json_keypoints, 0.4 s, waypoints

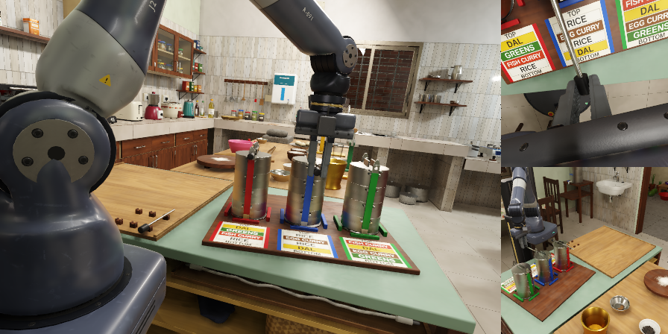R 345 -351 190, 1 0 -100, -6 -100 0, 14. Base. Camera -252 -233 316, 98 3 -22, 5 -99 9
{"arm": {"points": [344.4, -351.2, 310.0, 346.4, -333.6, 190.1, 344.3, -367.8, 190.0]}, "base": [0.0, 0.0, 0.000]}

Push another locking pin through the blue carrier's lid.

{"arm": {"points": [396.7, -354.5, 309.3, 398.9, -340.2, 189.4, 397.0, -367.5, 189.2]}, "base": [-0.1, -0.5, 0.000]}
